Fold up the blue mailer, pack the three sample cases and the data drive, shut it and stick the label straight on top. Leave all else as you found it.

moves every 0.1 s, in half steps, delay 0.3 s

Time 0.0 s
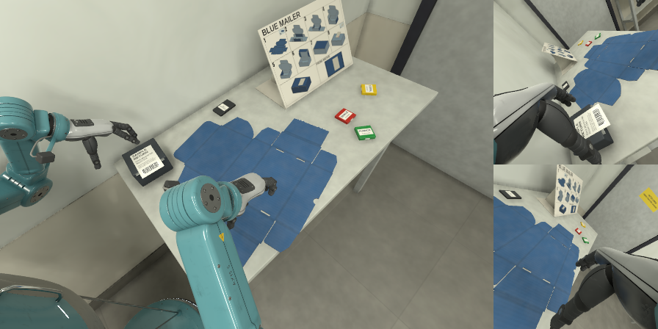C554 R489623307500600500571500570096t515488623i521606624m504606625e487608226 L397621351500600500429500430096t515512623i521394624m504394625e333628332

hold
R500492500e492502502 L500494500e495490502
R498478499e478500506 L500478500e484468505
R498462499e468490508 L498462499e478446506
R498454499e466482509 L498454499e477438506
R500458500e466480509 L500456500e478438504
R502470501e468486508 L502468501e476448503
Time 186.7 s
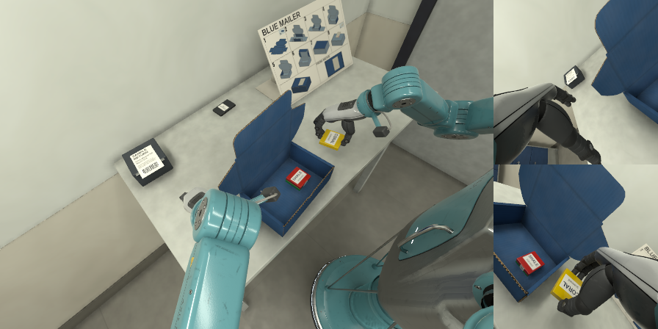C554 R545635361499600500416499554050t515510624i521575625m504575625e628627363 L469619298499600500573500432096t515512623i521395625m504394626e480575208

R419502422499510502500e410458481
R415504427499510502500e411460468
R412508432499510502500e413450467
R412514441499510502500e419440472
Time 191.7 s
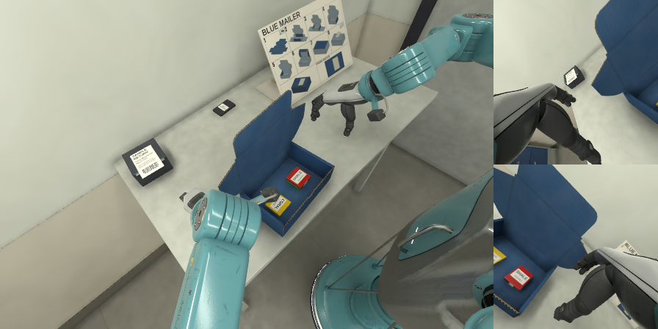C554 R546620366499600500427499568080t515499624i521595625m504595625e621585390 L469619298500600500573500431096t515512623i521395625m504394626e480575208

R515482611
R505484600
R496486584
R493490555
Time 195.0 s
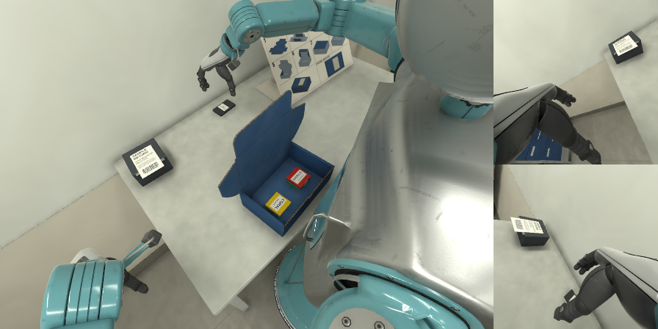C554 R467616402499600500409499542080t515499624i521595625m504595625e557580420 L425619272500600500592500460096t515512623i521395625m504394626e466575191

R484574585502522501500
R486578581502522501500
R486580577502522501500
R487574561502518501500e473522483
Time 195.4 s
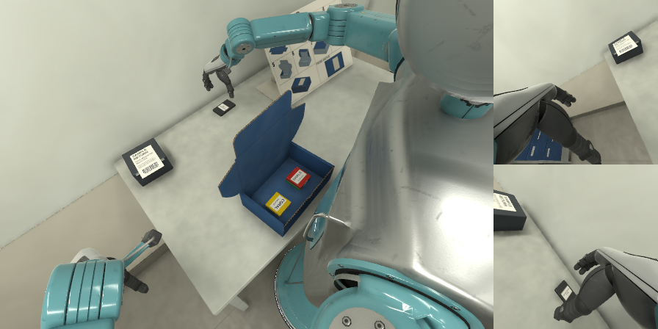C554 R464631421500600500417500556080t515499624i521595625m504595625e557585419 L425619272500600500592500460096t515512623i521395625m504394626e466575191

R491562545502514501500e476516485
R496536525502510501500
hold
hold
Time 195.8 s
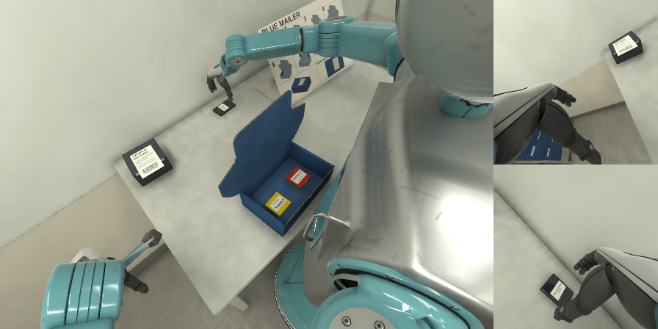C554 R461648437500600500427500568080t515499624i521595625m504595625e552591415 L425619272500600500592500460096t515512623i521395625m504394626e466575191

R500500500
R499506502t500503500i500497500m501497500
R500534500t500505500i500495500m501495500
R499562497i500495500m500495500
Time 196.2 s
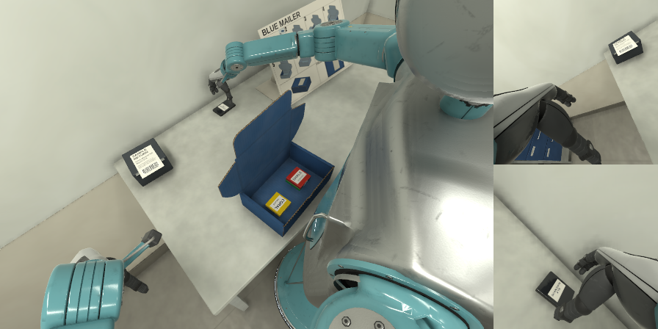C554 R460652440500600501430500571080t515499624i521595625m504595625e550592414 L425619272500600500592500460096t515512623i521395625m504394626e466575191

R498566499t500504500i500495500m500495500
R500550500t500505500i500495500m500495500
R500526500i500495500m500495500
R500508500t500504500i500495500m500495500
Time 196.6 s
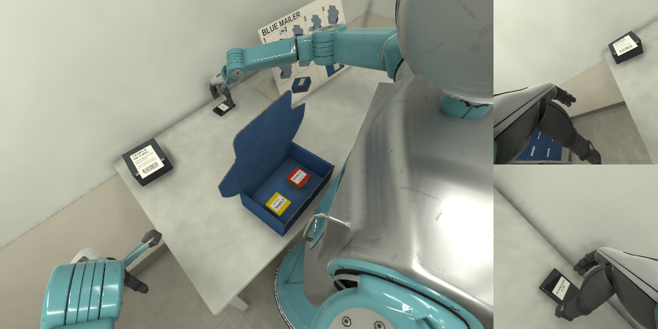C554 R460659440500600501430500571072t515503624i521590625m504590625e549596412 L425619272500600500592500460096t515512623i521395625m504394626e466575191

Rt500504500i500495500m500495500
Rt500505500i500495500m500495500
Ri500495500m500495500
Rt500505500i500495500m500495500
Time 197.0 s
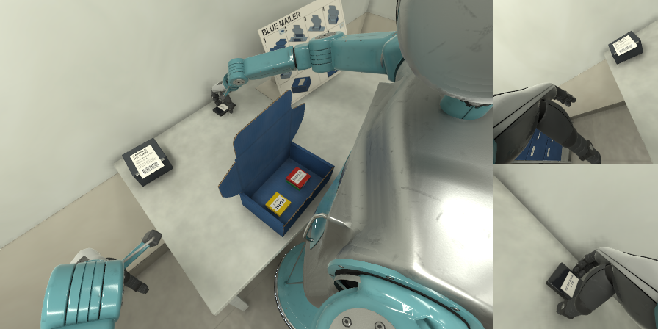C554 R460666440500600501430499571063t515507624i521584625m504585625e547598410 L425619272500600500592500460096t515512623i521395625m504394626e466575191

Rt500505500i500495500m500495500
R500504500500500500500t500505500i500495500m500495500
Rt500501500i500495500m499500500
R503500499t500504500i500498500m500499500
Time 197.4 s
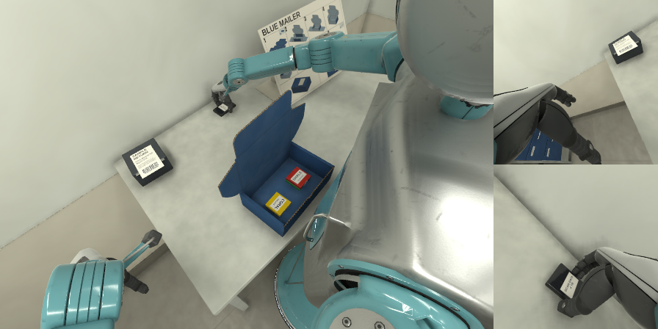C554 R460666440500600501430499571055t515510624i521579625m504579625e547598410 L425619272500600500592500460096t515512623i521395625m504394626e466575191

R503474499t501513499i500494499m500497499
R501444498t501521498i500489498m500494499
R498432499t502522497i500487497m500493498
R500444500t501523496i500485497m500491498
